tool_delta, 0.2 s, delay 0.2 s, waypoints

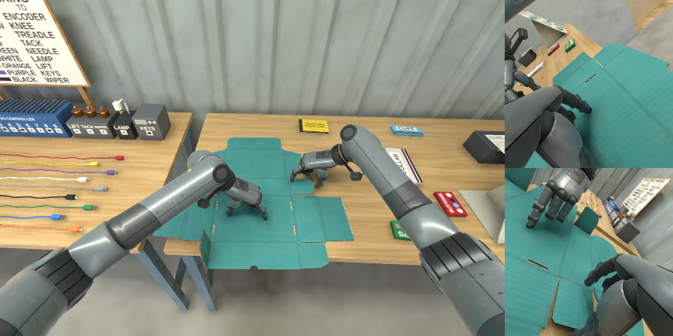R 179 600 523, -14 99 5, -95 -15 28, 47, tips 17 4 124, 27 90 125, 6 44 75, -13 40 67. L -13 611 400, 2 100 1, -100 2 2, 65, tips 17 10 122, 28 -99 125, 6 -44 75, -13 -40 67. Base. Head 0 46. Camera 627, 0 72 70, 100 0 0

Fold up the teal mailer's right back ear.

R502511504494501500499t500501500i500500500m500500500r500500500 L500504509498500500485t500498500i499509502m500500500r500500500 B500500501
